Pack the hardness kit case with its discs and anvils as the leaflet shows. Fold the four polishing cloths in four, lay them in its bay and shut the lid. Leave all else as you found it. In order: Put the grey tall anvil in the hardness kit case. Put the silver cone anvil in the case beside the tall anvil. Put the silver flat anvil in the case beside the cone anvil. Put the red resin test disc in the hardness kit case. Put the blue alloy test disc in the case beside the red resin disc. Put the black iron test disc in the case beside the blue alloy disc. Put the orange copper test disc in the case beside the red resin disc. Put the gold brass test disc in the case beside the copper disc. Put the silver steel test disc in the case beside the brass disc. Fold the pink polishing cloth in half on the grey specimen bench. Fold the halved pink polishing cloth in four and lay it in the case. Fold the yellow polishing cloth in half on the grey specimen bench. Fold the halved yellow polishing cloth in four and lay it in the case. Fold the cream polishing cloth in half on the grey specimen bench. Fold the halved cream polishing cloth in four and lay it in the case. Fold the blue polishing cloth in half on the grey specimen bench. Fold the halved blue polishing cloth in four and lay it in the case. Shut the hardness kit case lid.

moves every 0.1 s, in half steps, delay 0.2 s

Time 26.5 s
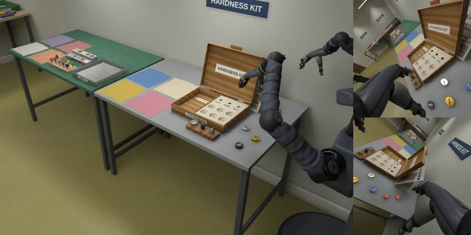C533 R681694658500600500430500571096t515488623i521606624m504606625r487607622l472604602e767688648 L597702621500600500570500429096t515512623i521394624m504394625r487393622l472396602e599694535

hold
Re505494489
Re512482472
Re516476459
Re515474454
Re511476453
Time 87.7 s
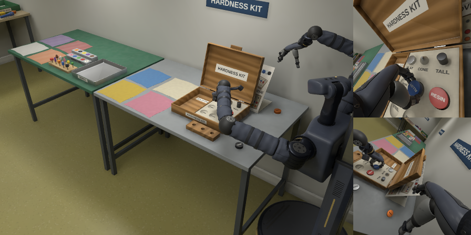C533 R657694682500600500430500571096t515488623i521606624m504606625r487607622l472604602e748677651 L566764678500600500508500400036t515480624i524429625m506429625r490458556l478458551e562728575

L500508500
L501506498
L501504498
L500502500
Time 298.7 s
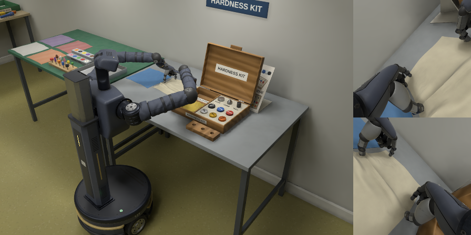C533 R518777758500600500541500591020t515522624i515572625m506543574r490540566l478539560e517732656 L485778800501600500419501442055t515501624i515406626m506456574r490460566l478461560e384729786

L486476484500496500500
L484482483500496500500
L487488488500496500500
L491494493
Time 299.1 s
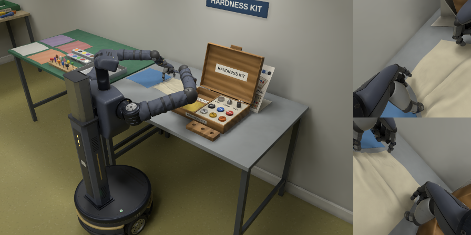C533 R518777758500600500541500591020t515522624i515572625m506543574r490540566l478539560e517732656 L482772797501600501420501440054t515500624i515406626m506456574r490460566l478461560e381725785

hold
L499498498
hold
hold
L495500495t500493501i500504500
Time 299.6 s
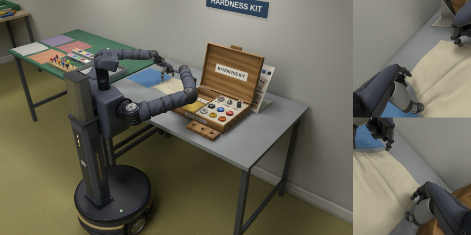C533 R518777758500600500541500591020t515522624i515572625m506543574r490540566l478539560e517732656 L481771796501600501421501439054t515500624i515406626m506456574r490460566l478461560e380724785

L487500488499498502500t500486501i500511500
L478500483497496503500t500487500i500511500
L469500477497496503500t500490500i500510500
L465500471497496503500t500491500i500511500
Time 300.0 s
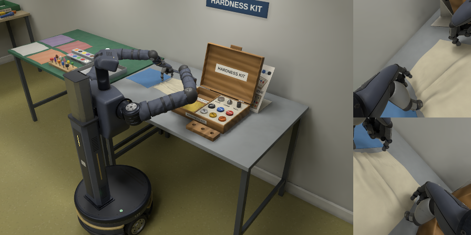C533 R518777758500600500541500591020t515522624i515572625m506543574r490540566l478539560e517732656 L479771794500600500421500438041t515491625i515414626m506456574r490460566l478461560e379724786

L461500468496494505500t500500499i500502500
L459498468496494505500t500491498i501510498m500500498r500500499l501500499e477484500
L459498468496494505500t500498500i500505500m500501500r500500501l501500500
L459502468494494507500t500497501r500500501
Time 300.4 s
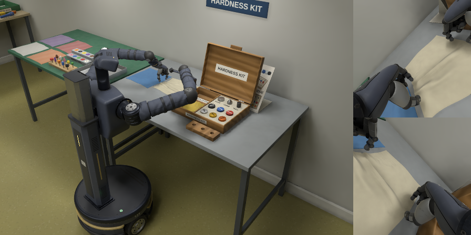C533 R518777758500600500541500591020t515522624i515572625m506543574r490540566l478539560e517732656 L471771787497600498424496435028t515483624i515423626m506456574r490460566l478461560e374723786

L461506468494496507500t500497500i500503500r499500500
L466512472t501486498i502514497m500500497r500500497l500500498
L474516474497500503500t500499500i500499500m500499500r499500500l500501500
L481516480t499504501r500500501l500500501
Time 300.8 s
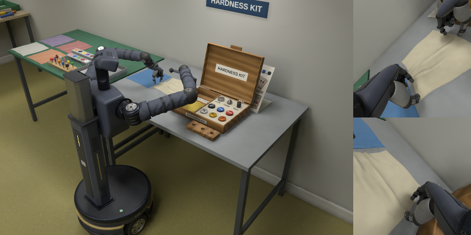C533 R518777758500600500541500591020t515522624i515572625m506543574r490540566l478539560e517732656 L462772780494600494426491433014t516475624i516433625m506457573r490460565l479461559e368721787

L487512488t499507501l500500501
L493506494
hold
hold
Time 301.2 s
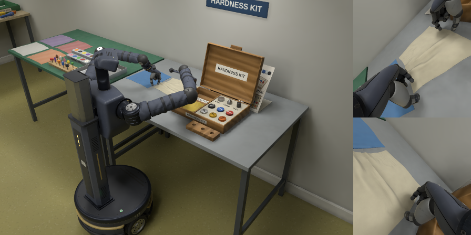C533 R518777758500600500541500591020t515522624i515572625m506543574r490540566l478539560e517732656 L459775777493599493426490433021t515478625i515428625m506456574r490460566l479461560e366721787

hold
L500502500
L500504500
L500508500
L500510500
L500512500e502498499
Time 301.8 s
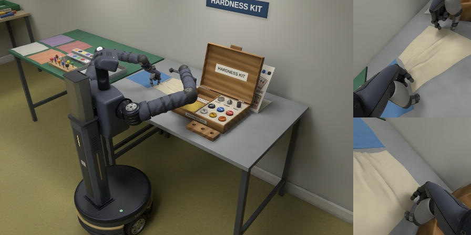C533 R518777758500600500541500591020t515522624i515572625m506543574r490540566l478539560e517732656 L459776776492599493426490433021t515478624i515428626m506456574r490460566l479461560e366722787

L500514500
L501512498
L498512499
L498508499
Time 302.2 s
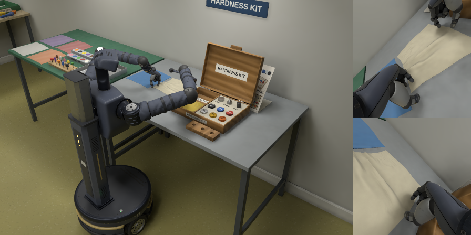C533 R518777758500600500541500591020t515522624i515572625m506543574r490540566l478539560e517732656 L459778776492599493426490433021t515478624i515428626m506456574r490460566l479461560e366722787

L500506500
hold
hold
L497502497
L495502495
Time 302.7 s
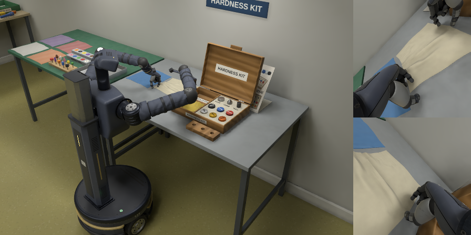C533 R518777758500600500541500591020t515522624i515572625m506543574r490540566l478539560e517732656 L459780776493599493426490433021t515478624i515428625m506456574r490460566l479461560e367723788

L494502492i499500500
L490502491
L489502488
L487502488
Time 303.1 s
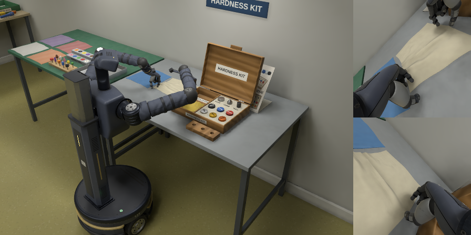C533 R518777758500600500541500591020t515522624i515572625m506543574r490540566l478539560e517732656 L458780775493600493426490433021t515478624i515428625m506456574r490460566l479461560e366723788

L487502488
L487502486
L489502487
L489502487i501500500
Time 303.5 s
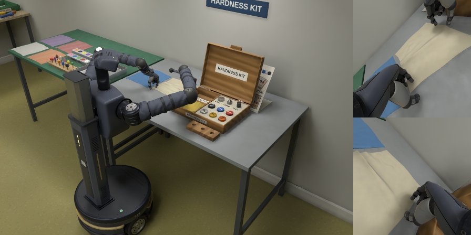C533 R518777758500600500541500591020t515522624i515572625m506543574r490540566l478539560e517732656 L455780773493600493426490433021t515478624i514428625m507456574r490460566l479461560e364723788

L487502486
L487502486
L489502488
L490502491i500501500
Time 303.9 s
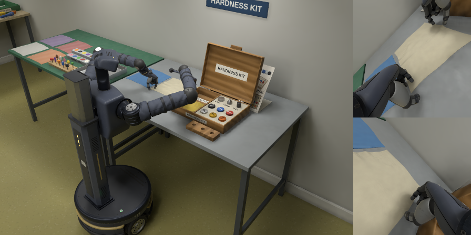C533 R518777758500600500541500591020t515522624i515572625m506543574r490540566l478539560e517732656 L453780770493600493426490433021t515478624i515428625m507456574r490460566l479461560e363722788

L492502491
L493502494
hold
hold
